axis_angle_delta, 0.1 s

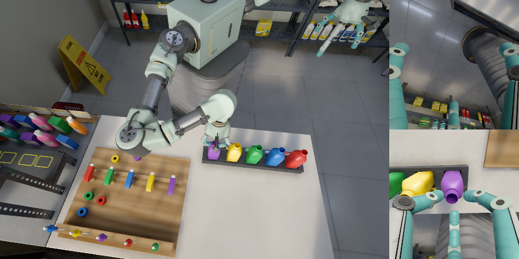R 351 -302 185, 2 -3 -100, -100 -10 -1, 36, tips 0 -27 146, 22 13 146, -21 13 146. L 452 199 416, 0 0 -100, 0 -100 0, 142, tips 0 82 147, 71 -41 147, -71 -41 147. Base. Camera 526 -591 879, -34 34 -88, 72 69 -1

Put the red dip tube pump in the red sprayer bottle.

right position: 0.3 -6.8 2.1; rotation: 0.06 0.00 -1.00 23.0; gripper: 4.4; thumb: 0.0 -0.3 0.1; index: 0.4 0.2 0.1; middle: -0.5 0.3 0.1
left position: 0.0 0.0 0.0; rotation: -0.40 -0.92 -0.05 0.1
base: 0.0 0.0 0.0
